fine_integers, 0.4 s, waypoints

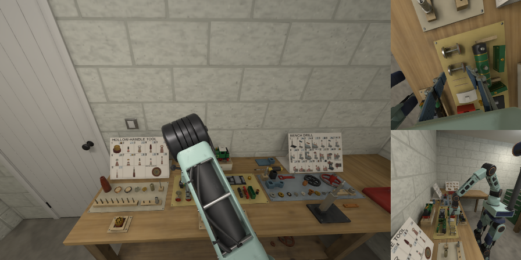R 521 159 73, 1 0 -100, 100 0 1, 62. Base. Camera 11 132 759, 88 -3 -48, -3 -100 0
52070,15911,7333,22153,22190,125,6171,0,0,0

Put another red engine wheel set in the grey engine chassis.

52284,15670,4075,22055,22284,147,6171,12,14,0
